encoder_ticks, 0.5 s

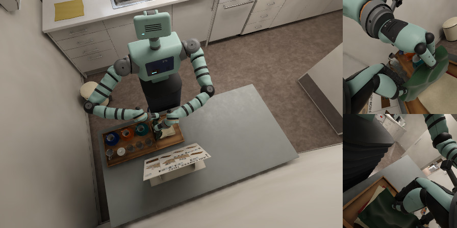R joints 49 67 -61 126 105 -60 -13, 327 -132 1008, 0 0 -100, 0 100 0, 0, tips 13 30 105, 18 41 105, 5 42 106. L joints 73 18 -71 81 100 -61 -2, 413 -134 1008, 0 0 -100, 0 100 0, 0, tips 12 -32 104, 18 -44 106, 3 -43 104. Torso joints 361. Base. Camera 761 -143 2066, -38 11 -92, 32 95 -2
2611,2806,1351,3476,3243,1371,1902,0,13,30,105,18,41,105,5,42,106,2882,2248,1237,2969,3189,1357,2022,0,12,-32,104,18,-44,106,3,-43,104,361,0,0,2048

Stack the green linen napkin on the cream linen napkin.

2629,2739,1316,3458,3165,1356,1974,0,16,58,91,16,24,96,4,30,100,2831,2293,1246,3005,3175,1383,1979,0,16,-58,92,16,-25,96,4,-37,101,361,0,0,2048
